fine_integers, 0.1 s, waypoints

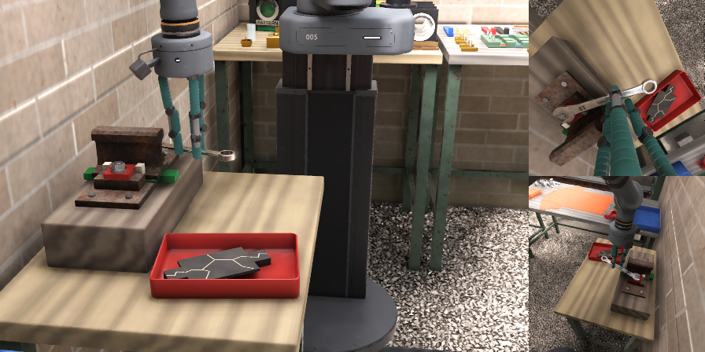R 526 -207 144, -3 3 -100, -9 100 3, 31. Base. Camera 1583 81 521, -92 -14 -37, -14 99 -1
52570,-20674,14369,1398,-31057,-443,3119,0,0,0

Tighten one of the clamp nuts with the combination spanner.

52651,-20963,14569,2780,-31271,-120,0,1,-33,-2
